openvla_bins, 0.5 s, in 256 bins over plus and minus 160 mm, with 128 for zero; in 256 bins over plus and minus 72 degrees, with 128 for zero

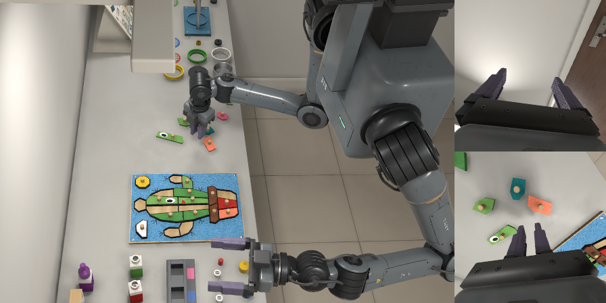R -99 -64 1902, -8 65 75, 80 49 -34, 21. L -26 241 1209, -100 -7 -1, -5 76 -65, 94. Base. Camera 1470, 8 -65 -75

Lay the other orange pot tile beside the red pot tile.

128 128 128 128 128 128 56 128 128 128 128 128 128 255 137 163 114
